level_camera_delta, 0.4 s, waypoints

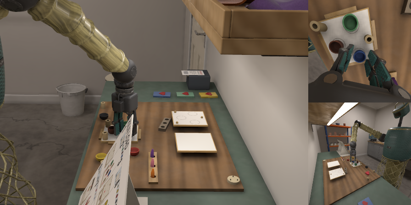R -94 607 1210, 1 100 1, 88 0 -48, 43. Base. Camera 660, 1 38 93, 100 -2 0

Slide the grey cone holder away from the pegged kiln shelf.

R520456521539488487494 B500500500
